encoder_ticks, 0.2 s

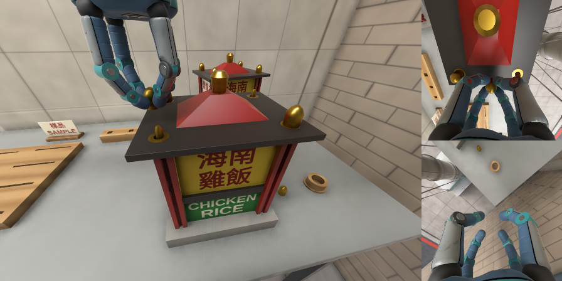R joints 108 114 -93 138 -69 88 -51, 271 -397 321, 0 0 -100, 8 -100 0, 37, tips 0 -25 123, 25 0 124, 0 25 123, -25 0 123. L joints 112 36 -93 112 -71 69 -40, 347 35 254, -1 0 -100, -67 -74 1, 12, tips 0 11 123, 13 0 123, 0 -14 122, -13 0 123. Torso joints 420. Base. Head -8 35. Camera 164 -12 309, 81 -11 -58, -14 -99 0
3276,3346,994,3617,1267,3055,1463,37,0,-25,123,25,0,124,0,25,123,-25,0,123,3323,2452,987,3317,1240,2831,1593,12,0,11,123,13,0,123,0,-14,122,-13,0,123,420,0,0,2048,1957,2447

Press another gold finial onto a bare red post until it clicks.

3276,3346,994,3617,1267,3055,1463,37,0,-26,123,26,0,123,0,25,123,-25,0,123,3351,2460,1013,3353,1266,2842,1625,0,0,-2,115,-7,0,111,0,5,111,7,0,111,420,0,0,2048,1958,2447
